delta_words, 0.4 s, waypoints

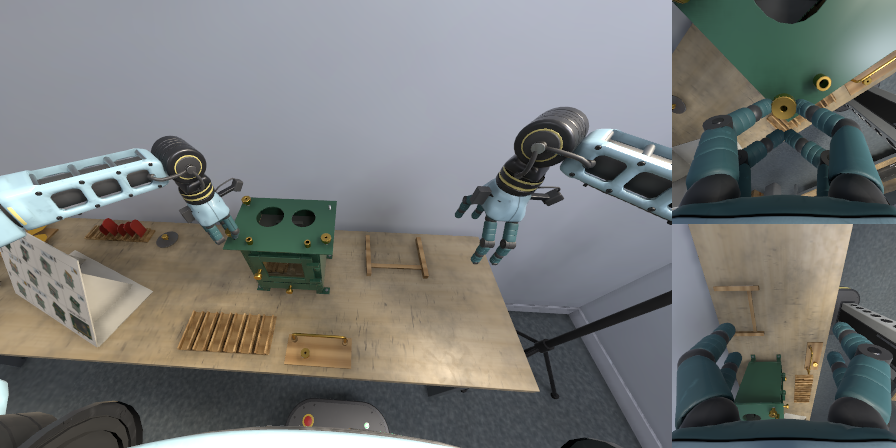R 294 401 307, -2 100 -1, -5 -1 -100, 101, tips 19 -59 131, 19 59 131, -19 59 131, -19 -59 131. L -279 476 362, 0 100 0, 73 0 -69, 19, tips 18 17 131, 19 -18 130, -19 -6 127, -19 7 127. Base. Camera 783, 0 77 64, 100 0 0

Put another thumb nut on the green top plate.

R right 0 open 1t500500500i500501500m500500500r500499500 L down 10 near 1 close 15t500489496i499519492m500506497r500494497 B500500500
